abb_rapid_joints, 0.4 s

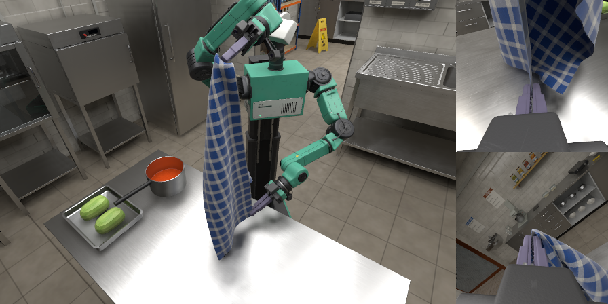R joints 139 37 -83 78 -138 103 -79, 530 -272 636, 76 -63 -17, -51 -41 -75, 2. L joints 52 15 -86 84 45 -17 9, 511 -195 51, 33 -84 -44, -93 -36 0, 2. Torso joints 836. Camera 1131 -335 831, -79 8 -61, 13 99 -4
T_ROB_R: MoveAbsJ [139.3,36.7,-83.3,77.8,-138.4,102.6,-79.1], vmax, fine, tool0;
T_ROB_R: g_MoveTo 1.9;
T_ROB_L: MoveAbsJ [52.2,14.9,-86.3,84.3,45.3,-16.5,9.4], vmax, fine, tool0;
T_ROB_L: g_MoveTo 1.9;
Set_torso [836.2];

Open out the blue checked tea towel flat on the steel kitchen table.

T_ROB_R: MoveAbsJ [139.4,36.7,-83.3,78.0,-138.4,102.6,-79.1], vmax, fine, tool0;
T_ROB_R: g_MoveTo 0.0;
T_ROB_L: MoveAbsJ [52.2,15.0,-86.3,84.4,45.2,-16.5,9.4], vmax, fine, tool0;
T_ROB_L: g_MoveTo 0.2;
